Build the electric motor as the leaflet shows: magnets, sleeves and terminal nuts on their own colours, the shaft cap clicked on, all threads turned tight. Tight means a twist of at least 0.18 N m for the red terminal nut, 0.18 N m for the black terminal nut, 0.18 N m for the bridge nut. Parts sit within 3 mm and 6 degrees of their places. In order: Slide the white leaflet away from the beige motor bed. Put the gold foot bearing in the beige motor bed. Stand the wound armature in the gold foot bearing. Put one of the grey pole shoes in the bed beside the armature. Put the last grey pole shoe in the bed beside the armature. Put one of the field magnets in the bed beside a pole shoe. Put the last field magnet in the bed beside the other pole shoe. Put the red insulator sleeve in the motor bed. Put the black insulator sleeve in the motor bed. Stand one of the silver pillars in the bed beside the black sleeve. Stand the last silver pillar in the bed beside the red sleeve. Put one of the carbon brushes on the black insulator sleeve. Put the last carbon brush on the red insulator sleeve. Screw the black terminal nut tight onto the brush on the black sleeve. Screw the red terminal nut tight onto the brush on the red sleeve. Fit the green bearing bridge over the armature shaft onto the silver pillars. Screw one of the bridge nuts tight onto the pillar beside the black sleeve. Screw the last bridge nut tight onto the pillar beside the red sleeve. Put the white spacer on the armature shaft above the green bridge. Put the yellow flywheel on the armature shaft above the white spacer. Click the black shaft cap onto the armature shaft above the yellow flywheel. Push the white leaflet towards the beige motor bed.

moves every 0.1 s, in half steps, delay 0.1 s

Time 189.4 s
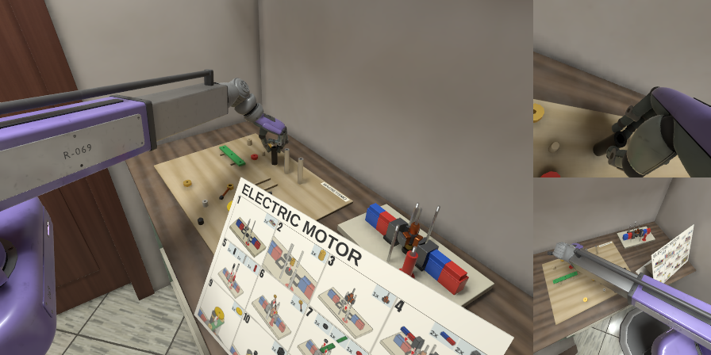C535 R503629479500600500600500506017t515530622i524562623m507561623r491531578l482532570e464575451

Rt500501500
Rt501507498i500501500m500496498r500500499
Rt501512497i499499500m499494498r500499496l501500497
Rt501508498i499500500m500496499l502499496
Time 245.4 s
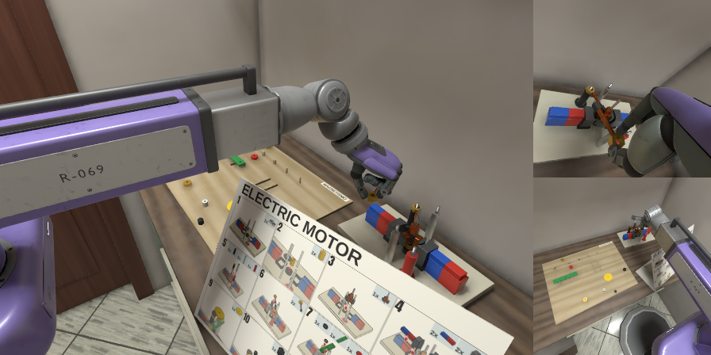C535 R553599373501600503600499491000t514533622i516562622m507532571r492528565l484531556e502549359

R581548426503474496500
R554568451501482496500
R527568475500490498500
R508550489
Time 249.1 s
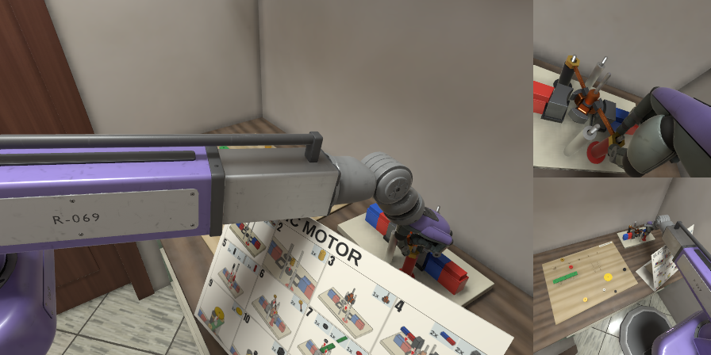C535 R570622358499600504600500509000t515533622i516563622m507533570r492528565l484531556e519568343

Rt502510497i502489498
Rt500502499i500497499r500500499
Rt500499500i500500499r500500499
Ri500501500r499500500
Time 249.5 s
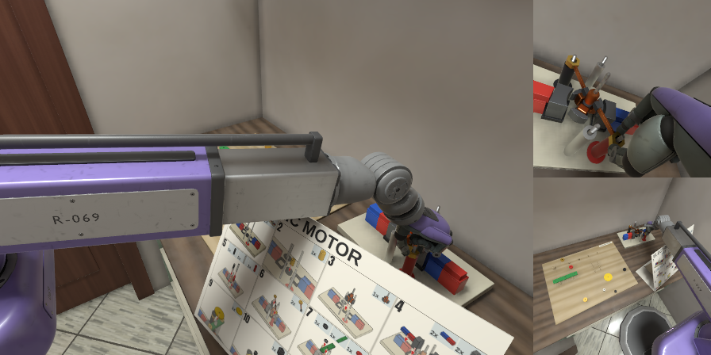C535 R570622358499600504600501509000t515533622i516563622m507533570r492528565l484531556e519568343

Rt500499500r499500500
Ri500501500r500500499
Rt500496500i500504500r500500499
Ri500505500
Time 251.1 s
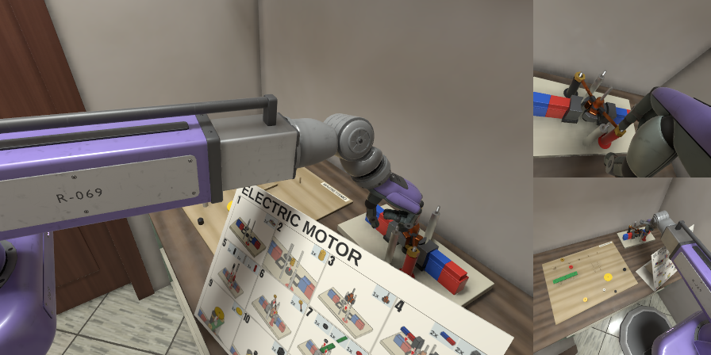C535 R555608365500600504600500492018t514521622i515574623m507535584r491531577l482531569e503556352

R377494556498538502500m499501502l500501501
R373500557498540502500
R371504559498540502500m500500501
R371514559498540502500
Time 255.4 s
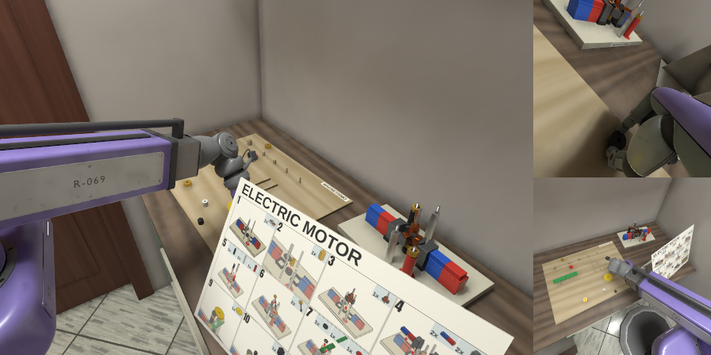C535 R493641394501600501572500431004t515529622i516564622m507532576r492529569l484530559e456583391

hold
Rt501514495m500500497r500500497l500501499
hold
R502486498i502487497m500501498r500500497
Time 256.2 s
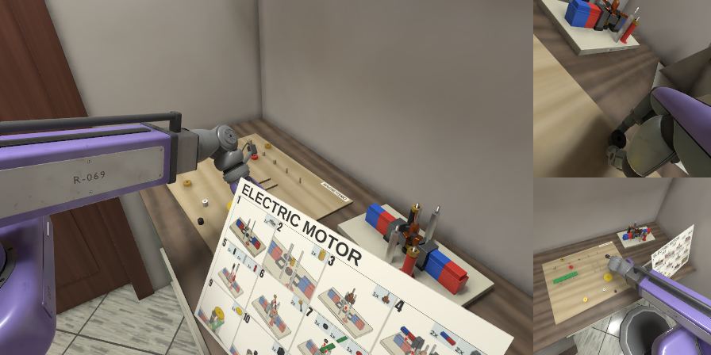C535 R494635394500600501572500431003t516530621i516565623m507532570r492528564l483531556e456578391

R556420496500496500500
R578430497500496500500t500512497i502485497
R595442496500496500500
R609456497500494500500
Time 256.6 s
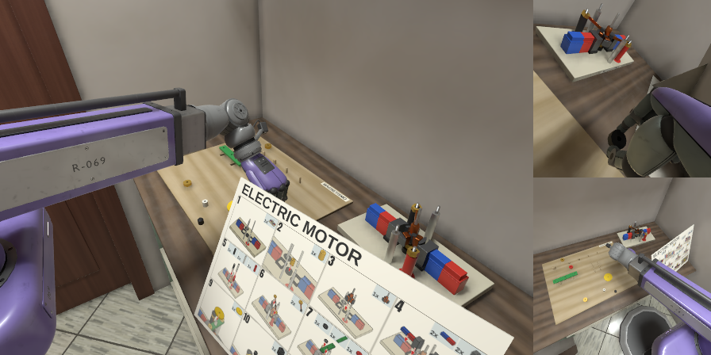C535 R503620394500600501573501432004t516530621i516565623m507532570r492528564l483531556e464565390

R619466495500494498500t500515495i501488497
R627478496500494498500
R633486495500492498500
R640492494500492498500t502515495
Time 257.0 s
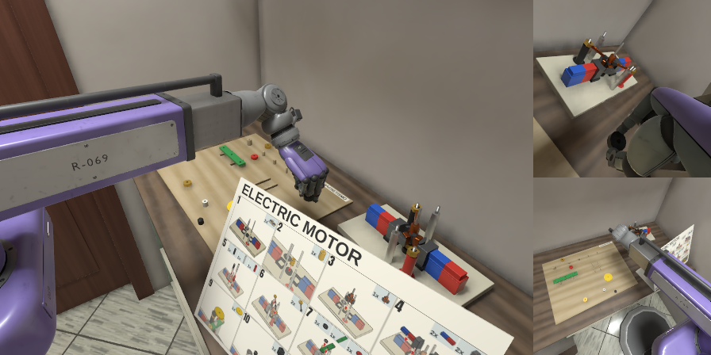C535 R525613393499600501576501435004t515528622i516563622m507532570r492528564l483531556e483560391

R642496495501492496500
R645498496501492496500
R645500496501492496500
R644500495500492498500
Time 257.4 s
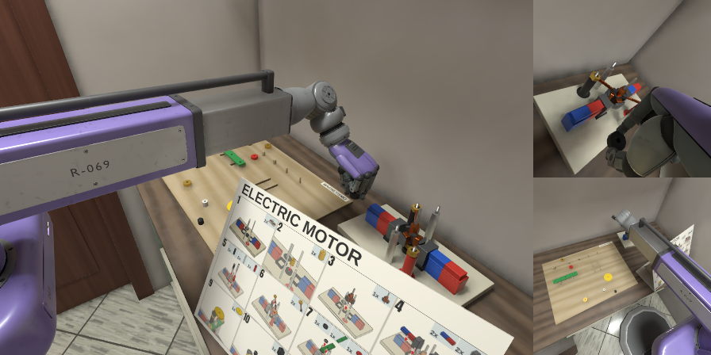C535 R552612393500600501579501439004t515528622i516563622m507532570r492528564l483531556e507560391

R638500494500494498500
R621498495500494498500
R590498497501496496500
R556498496501496496500
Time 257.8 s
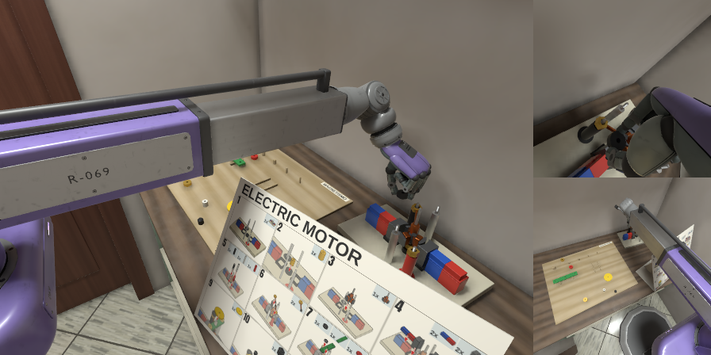C535 R578612392499600500582501442004t516528622i516563622m507532570r492528564l483531556e532560392

R523500498
hold
hold
hold
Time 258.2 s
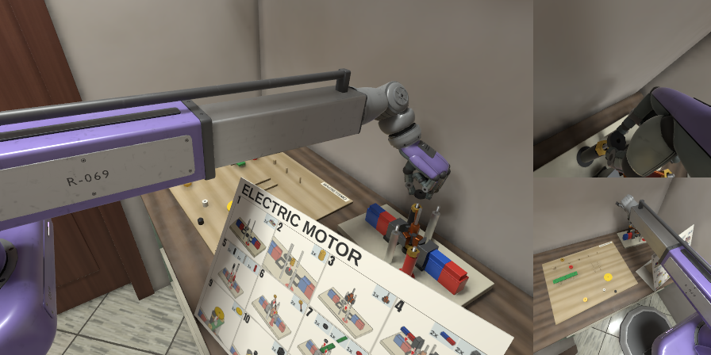C535 R585612392501600500583500444004t516528622i516563622m507532570r492528564l483531556e538560391

R500498498
hold
R500506498502500500500
R500514498504500501500
R500514498
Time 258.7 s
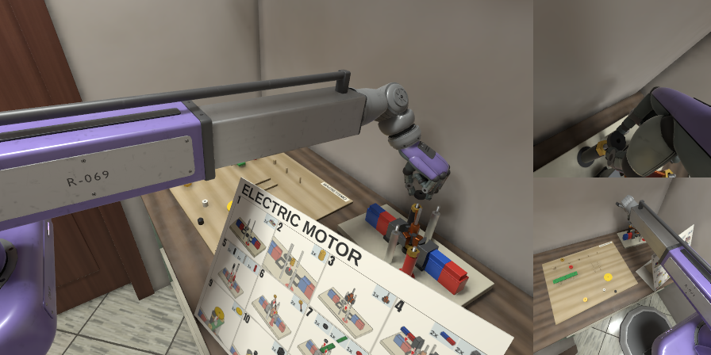C535 R585613392501600501583500444004t516528622i516563622m507532570r492528564l483531556e538561391

hold
hold
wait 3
R500502498
R500506498498498500500
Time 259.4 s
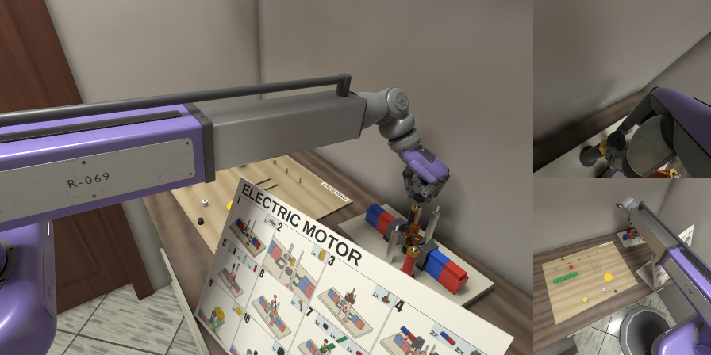C535 R586615392501600502583501444004t516528622i516563622m507532570r492528564l483531556e538562391

R498508498
R498508500
R498510498
R498512498
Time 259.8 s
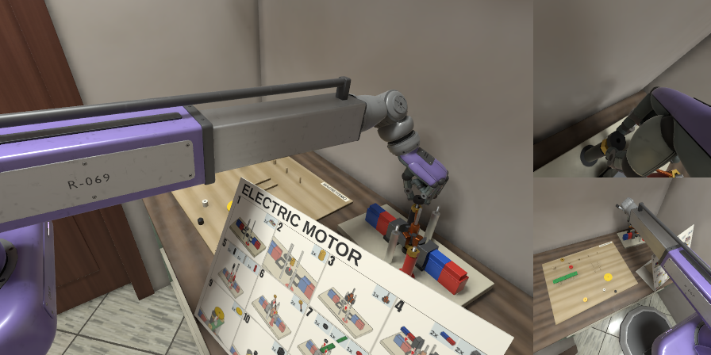C535 R586617392501600501583500444004t516528622i516563622m507532570r492528564l483531556e538564391

R498510498
hold
hold
Rt500514496i502490498
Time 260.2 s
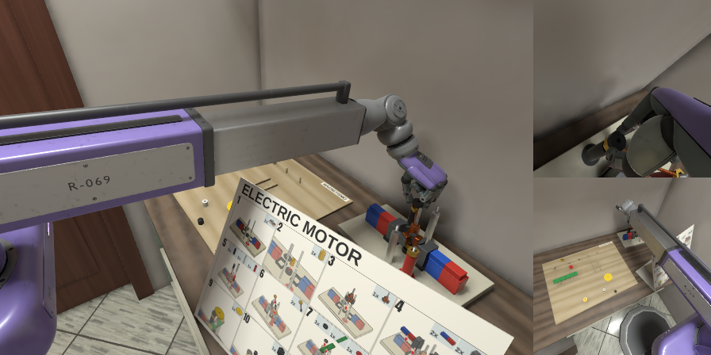C535 R586619392501600501583500444005t515528622i516563622m507532570r492528564l483531556e538566391

Rt500507498i501495499r500500499
Rt501500500i499500500r500500501
Rt500499500i499500500r499500500
Rt500499500i500501500r500500499
Rt500499500r500500499
R496498499t500499500i500501500
R478500498t500495500i499506501m500500502r500500501l500500501
R457500500498500502500t500493500i499510500m500500506r500500503l500500506
R449498502t500496500i500509500m500502511r499502509l500500505
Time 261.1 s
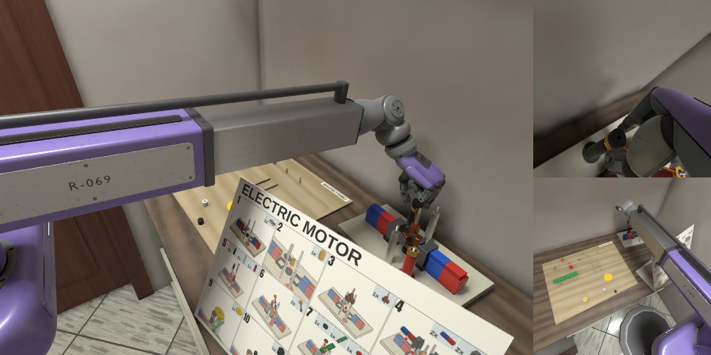C535 R584619392501600501583500444013t515524622i515571623m507532572r492528566l483531557e537566391

R455498512i500504500m500502507l500501509
R469498523t500501500i501499499m500501504r500501505l500500504
R482498531i501495499m500501503r500501503l499501505
R499498536500500500500i502492500r500501503l499501504
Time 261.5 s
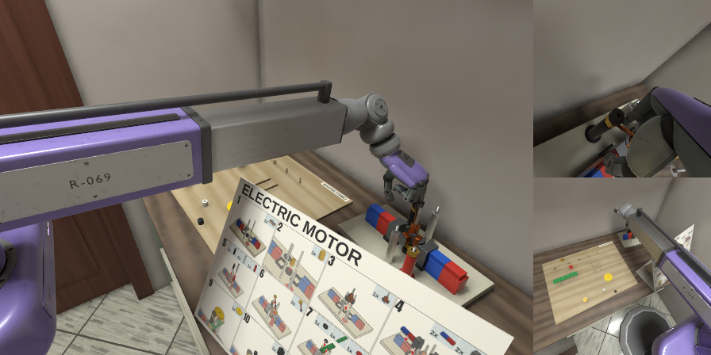C535 R576619394500600500583500444022t515521622i513583622m507534580r492530574l483531565e530566393

R515498540i503490500m499501503r500501503l500501505
R532498535i503490500m499501503
R542500526i503491500m500501503
R539500497i501498500m500501503
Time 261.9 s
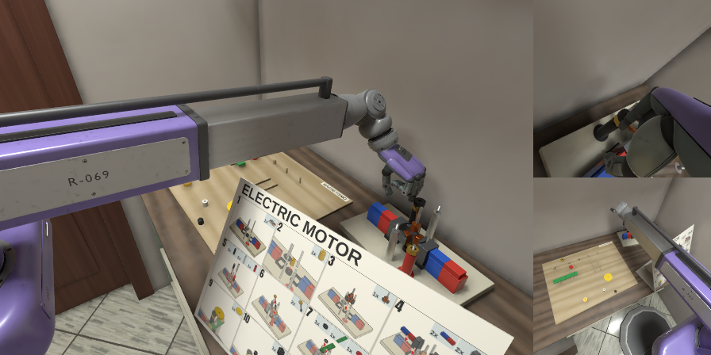C535 R578619400500600500582500443016t515522622i516571622m506535584r492531578l482532570e531566398

R529498477m500501502
R513496466i499505501
R500496459i498510502
R486496457i498516503
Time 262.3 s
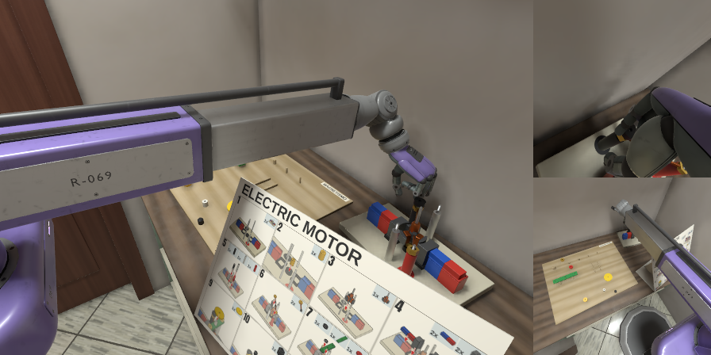C535 R583619398500600500584500445011t515522622i519560621m506536586r492531578l482532570e537566397

R474498454i496520502
R466498467i495527503
R469502490i495533503
R479500516i494529500
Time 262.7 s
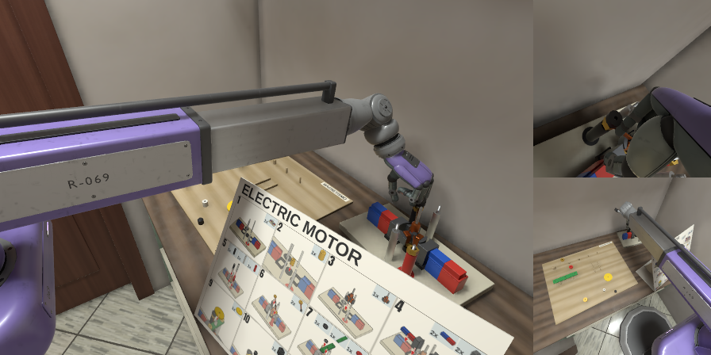C535 R578619392500600500583500445015t515522622i516568623m506536586r492531578l482532570e532566392

R485500528i497509499
R498498532i501493500
R510498531i502486501
R525498527i503483501
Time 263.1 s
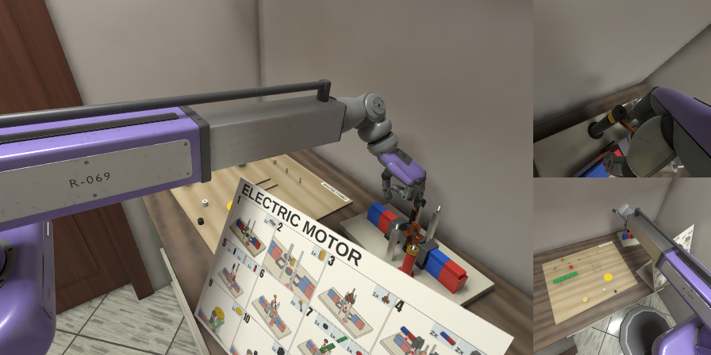C535 R576619396500600499582500443024t515522622i513585622m506536586r492531578l482532570e530566395

R538500524i503485500
R541500510i503487500
R533500488
R516498469i500503500
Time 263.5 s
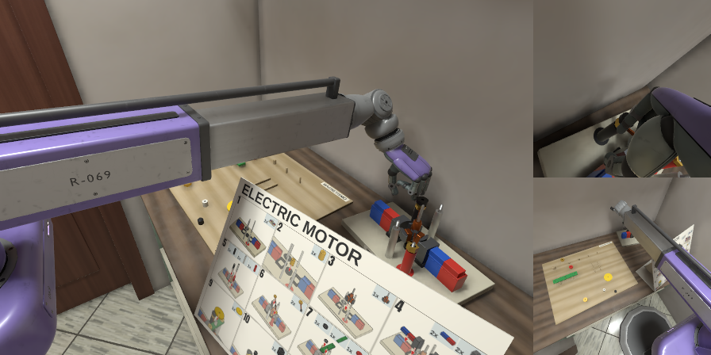C535 R582619399500600499583500444013t515522622i516563622m506536586r492531578l482532570e535566399

R504498460i499510501
R488498459i498517502
R476500465i497524504
R471500482i497528504
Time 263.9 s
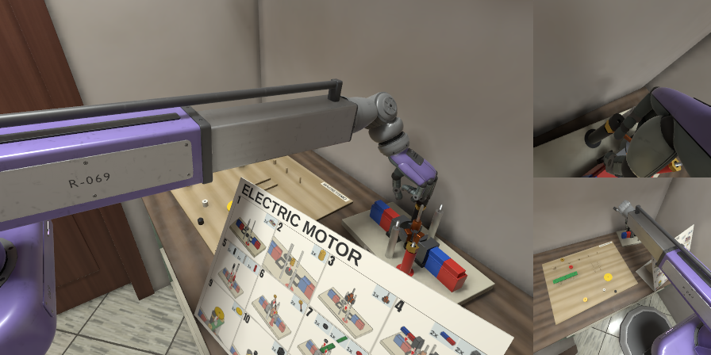C535 R581619394500600500583500444010t515522622i517557620m506536586r492531578l482532570e535566394

R469500500i497522501
R472498519i499502500
R481498527i500494500
R498498532
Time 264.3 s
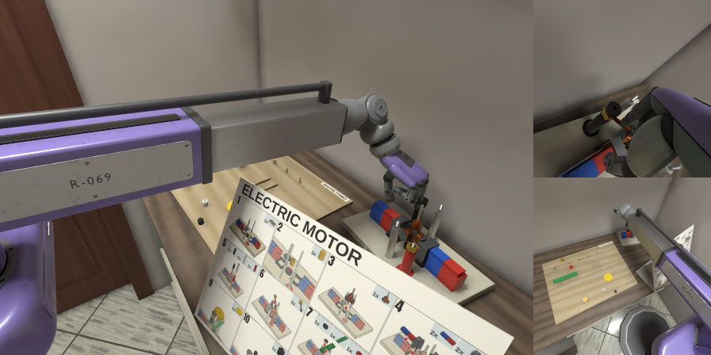C535 R576619394500600500583500444021t515522622i514580623m506536586r492531578l482532570e530566393

R513498529
R525498519i500498500
R531498506
R531498490
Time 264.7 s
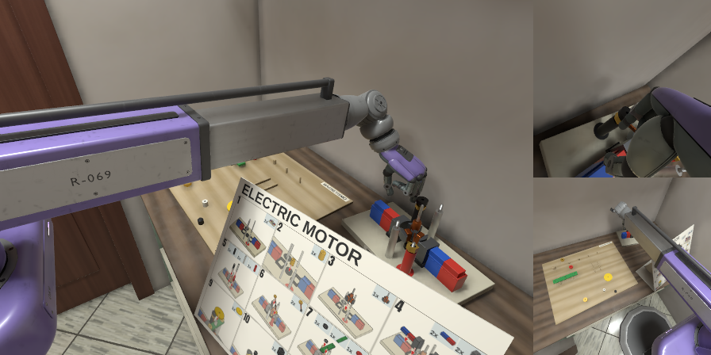C535 R579619400500600500583500444018t515522622i515572623m506536586r492531578l482532570e532566398

R527498477
R517498465i499509501
R508498459i499516501
R510498459i498523502
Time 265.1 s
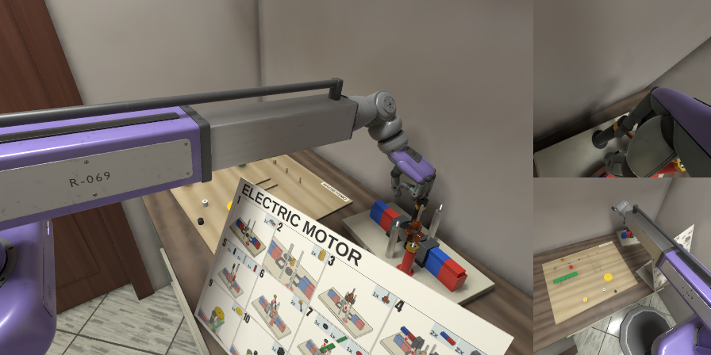C535 R583619398500600500583500445009t515522622i517556621m506536586r492531578l482532570e536566397

R517498467i497529502
R519500477i496535502
Ri495542502
Ri495547502
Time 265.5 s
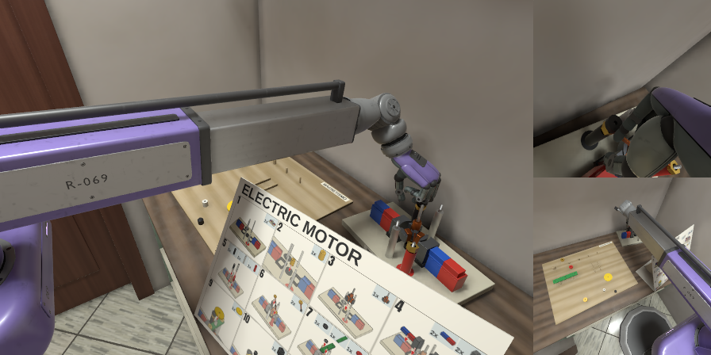C535 R583619393500600500583500444007t515522622i517552619m506536586r492531578l482532570e537566393

Ri497537499
Ri500498501
Ri501494501
Ri500490501
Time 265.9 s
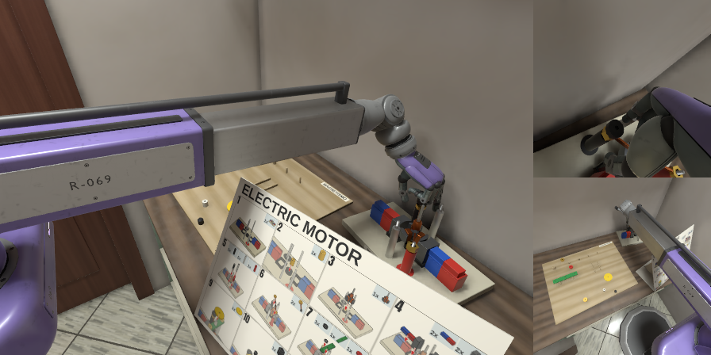C535 R585619393500600500583500444025t515522622i514586623m506536586r492531578l482532570e538566392

Ri500491500
Ri500493500
hold
hold
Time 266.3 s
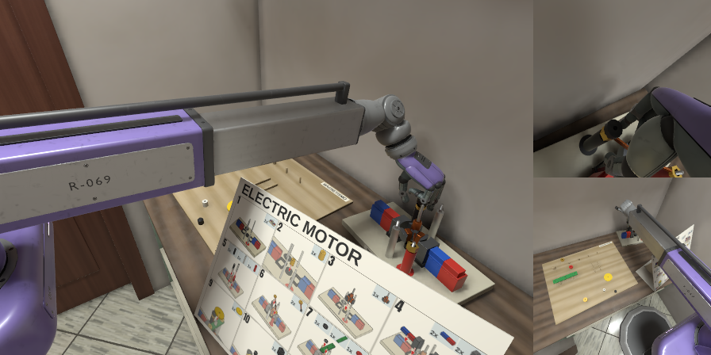C535 R585619392500600500583500444019t515522622i515575623m506536586r492531578l482532570e538566392

R491496502i500499500
R484494507
R475494512
R471496513
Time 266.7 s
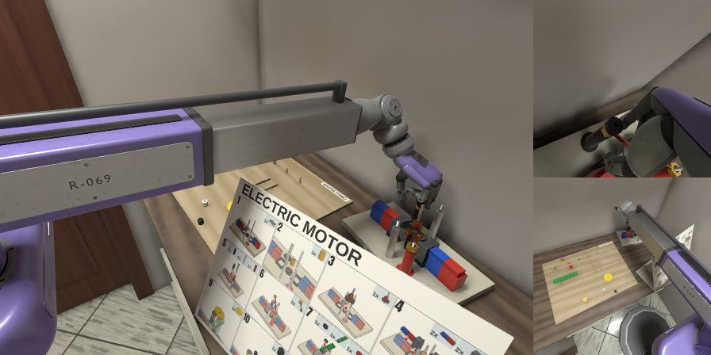C535 R583619393500600500583500444019t515522622i515575623m506536586r492531578l482532570e537566393

R473498521i501498500
R482498531i501497500
R499498536i502495500
R515498538
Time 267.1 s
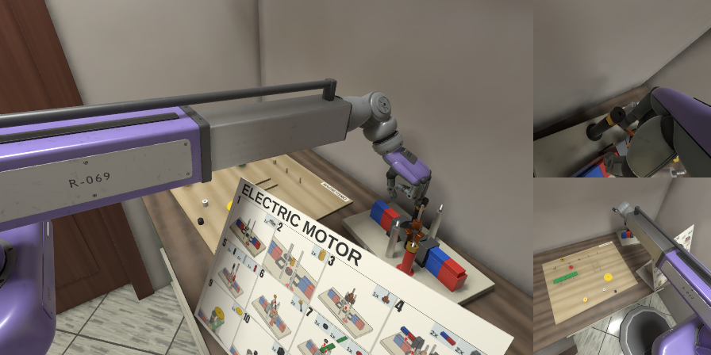C535 R579619396500600499582500443019t515522622i514576623m506536586r492531578l482532570e533566396

R531500528
R535500509i500502500
R531498490
R525496476i499504500
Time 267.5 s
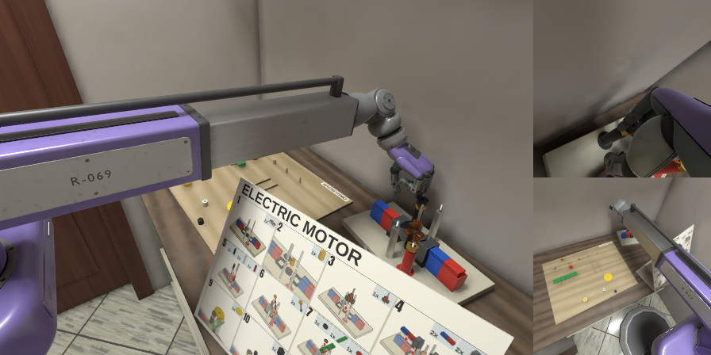C535 R584619402500600500583500444016t515522622i516569623m506536586r492531578l482532570e537566400

R513498466i499505500
R502498460i498508501
R485498460i497508501
R471498470
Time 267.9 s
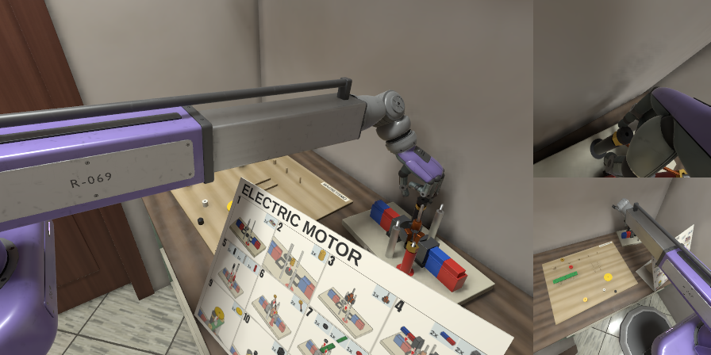C535 R587619396500600500583500445020t515522622i516577623m506536586r492531578l482532570e540566397

R463498489i498499500
R464498505i499497500
R472498519i500496500
R482498529i501494500
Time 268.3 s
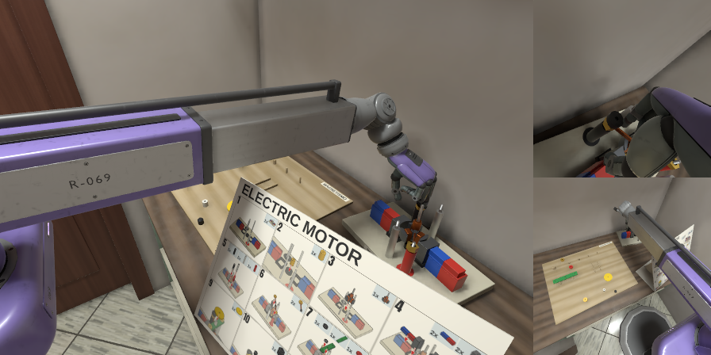C535 R581619394500600500583500444021t515522622i513579623m506536586r492531578l482532570e534566394

R499500536
R513500537i501493499
R532500533i501495499
R539500512i500501500
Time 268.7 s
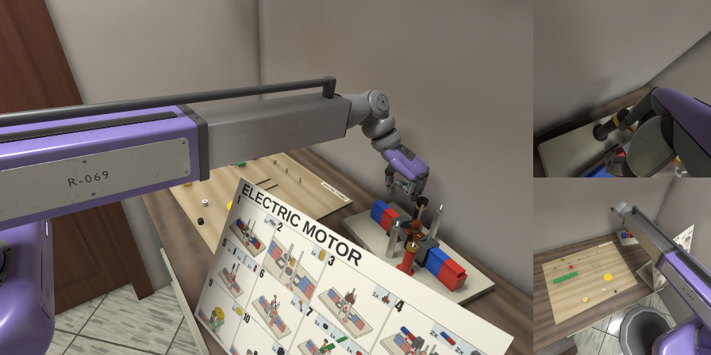C535 R580619400500600500583500444017t515522622i515571623m506536586r492531578l482532570e533566399

R534498490i500503501
R525496476i500505501
R513496466i499507501
R500498459i499508500
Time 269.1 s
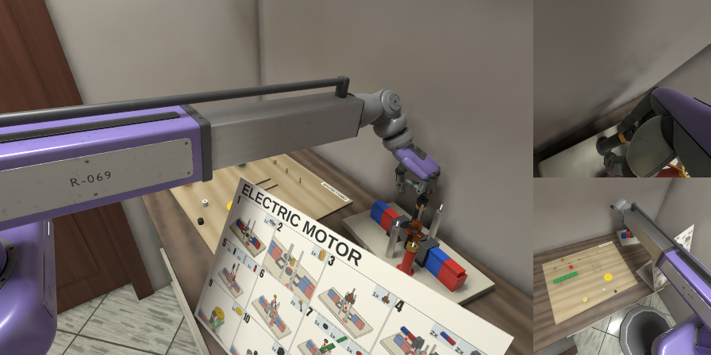C535 R586619400500600500583500444015t515522622i516568623m506536586r492531578l482532570e539566399

R485498460i498508500
R470498466
R462498487i498499499
R464498505i499498499
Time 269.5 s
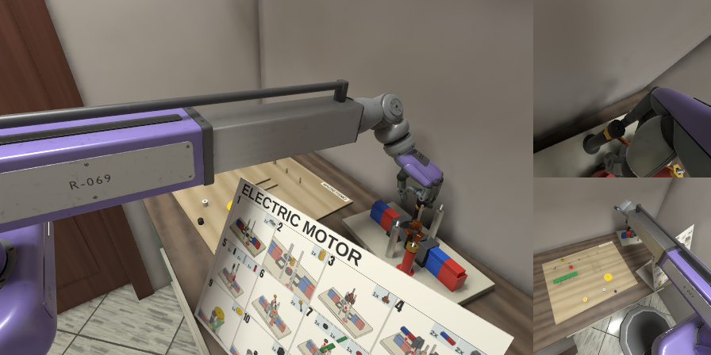C535 R584619394500600500583500444020t515522622i515578623m506536586r492531578l482532570e538566394

R472498521i500496499
R484498530
R499498535i501493500
R513498537i501492500
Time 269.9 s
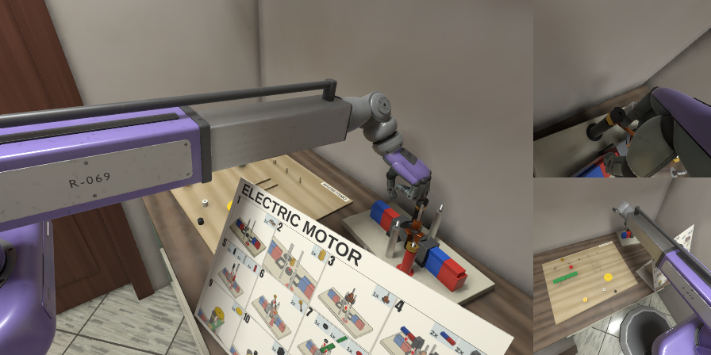C535 R579619396500600499582500443021t515522622i513579622m506536586r492531578l482532570e533566395

R530498534i502492500
R541500522
R536500493i500501501
R527498477i499504501
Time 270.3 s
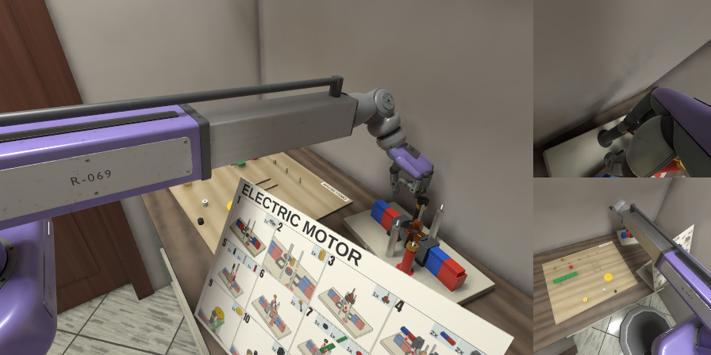C535 R584619402500600500583500444016t515522622i516569622m506536586r492531578l482532570e537566401

R513496464i499507501
R502496458i498511501
R486498457i497513501
R472498458i495514500
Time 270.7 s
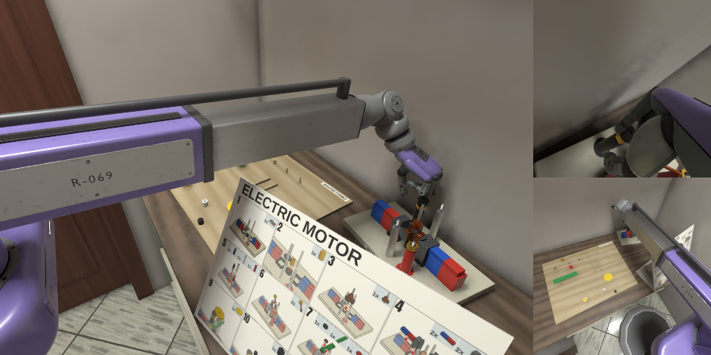C535 R587619399501600501584500446014t515522622i519566623m506536586r492531578l482532570e540566397

R459498468i493510499
R458498498i496499499
R470500521i500496500
R484500530i501494500
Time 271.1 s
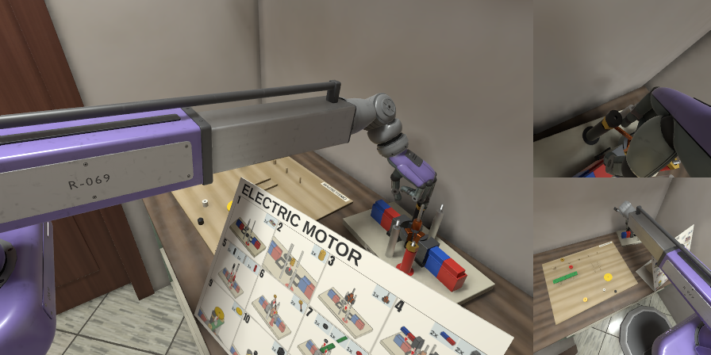C535 R580619394500600500583500444021t515522622i514579623m506536586r492531578l482532570e534566393

R500498533
R514498533i502494500
R530498526i501498500
R535498509i501500500
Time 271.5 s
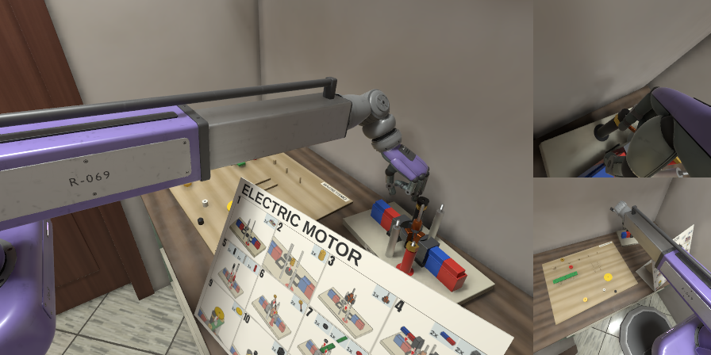C535 R581619401500600500583500444017t515522622i515572623m506536586r492531578l482532570e534566399

R532498490i500502500
R525498476i499504500
R513498464i499507501
R504498458i498509501
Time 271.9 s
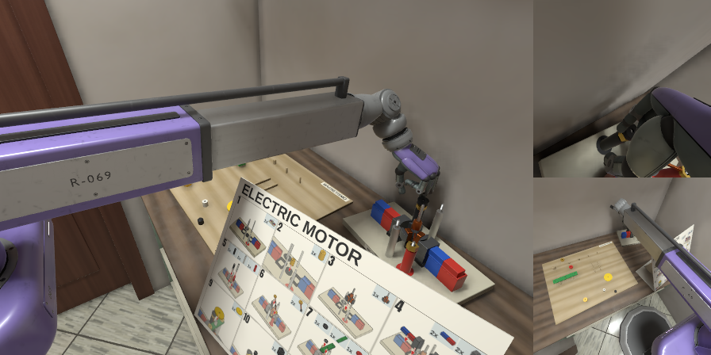C535 R586619400500600500583500445015t515522622i517567622m506536586r492531578l482532570e539566400

R504498460i497510501
R506498467i496507500
R507498485i498501500
Ri500497500
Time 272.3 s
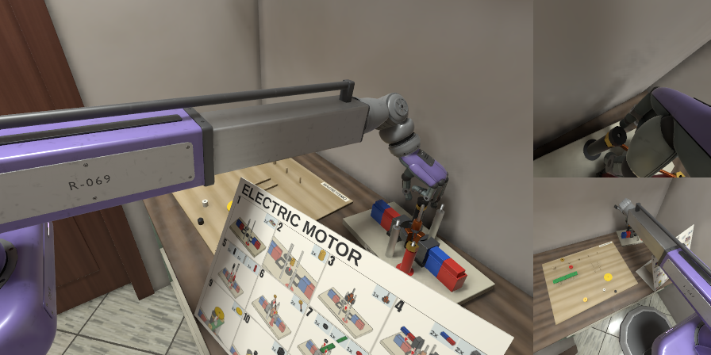C535 R588619394500600500583500444020t515522622i515578623m506536586r492531578l482532570e541566394

R500498498
Ri501497500
Ri500498500
hold
hold
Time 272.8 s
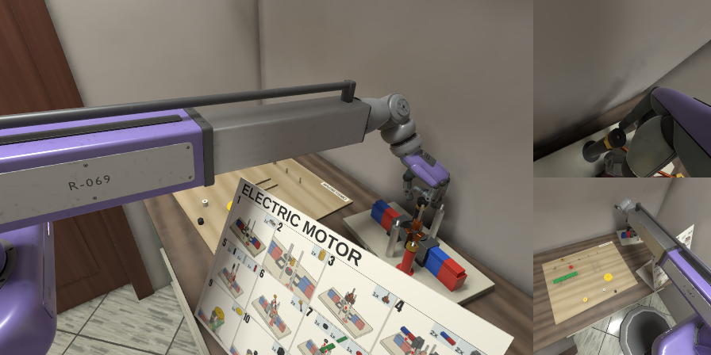C535 R588619394500600500583500444018t515522622i515574623m506536586r492531578l482532570e541566394

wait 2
R480498498
R464498497
R455498501
R460498509
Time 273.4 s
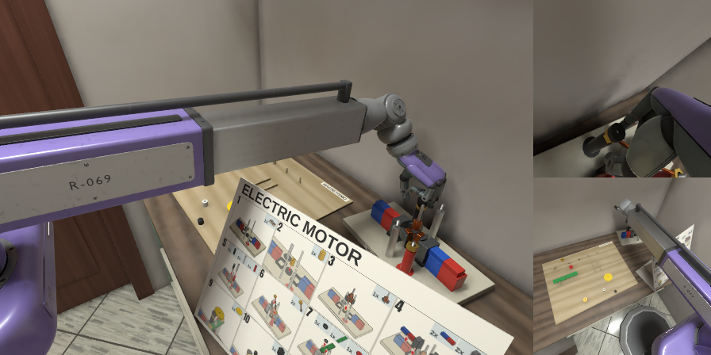C535 R585619394500600500583500444019t515522622i515576623m506536586r492531578l482532570e538566394

R470498521
R480498531i501495500
R497498536i502494499
R511498537
